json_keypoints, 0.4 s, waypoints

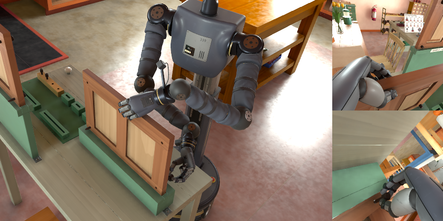R 582 176 103, 97 -24 -4, 17 80 -57, 8, tips 16 33 124, 24 56 125, 5 57 125, -10 43 56, -22 42 51. L 599 -40 380, -20 -68 -70, -94 33 -6, 18, tips 17 -31 124, 22 -65 126, 4 -64 124, -13 -62 121, -26 -60 109. Base. Camera 1399 510 1194, -69 -33 -65, -51 86 10
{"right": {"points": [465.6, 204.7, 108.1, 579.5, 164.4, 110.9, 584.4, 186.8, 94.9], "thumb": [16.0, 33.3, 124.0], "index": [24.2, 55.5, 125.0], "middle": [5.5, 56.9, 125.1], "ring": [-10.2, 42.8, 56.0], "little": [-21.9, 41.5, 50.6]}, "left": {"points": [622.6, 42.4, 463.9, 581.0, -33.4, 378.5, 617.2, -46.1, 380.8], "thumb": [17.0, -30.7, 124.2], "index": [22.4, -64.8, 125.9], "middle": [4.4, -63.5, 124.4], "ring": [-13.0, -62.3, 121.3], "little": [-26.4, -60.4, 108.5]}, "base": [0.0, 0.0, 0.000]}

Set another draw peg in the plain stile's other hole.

{"right": {"points": [465.2, 204.9, 107.7, 579.0, 164.5, 110.6, 584.0, 186.8, 94.7], "thumb": [15.7, 32.6, 123.9], "index": [23.9, 56.9, 125.3], "middle": [5.5, 57.3, 125.4], "ring": [-10.4, 43.0, 55.9], "little": [-21.2, 40.7, 51.3]}, "left": {"points": [622.7, 41.5, 462.3, 588.2, -36.6, 377.2, 610.3, -44.3, 378.5], "thumb": [18.9, -62.7, 110.2], "index": [21.1, -48.7, 120.7], "middle": [4.3, -53.4, 119.8], "ring": [-12.2, -58.7, 120.2], "little": [-26.2, -58.8, 108.2]}, "base": [0.1, 0.0, 0.000]}
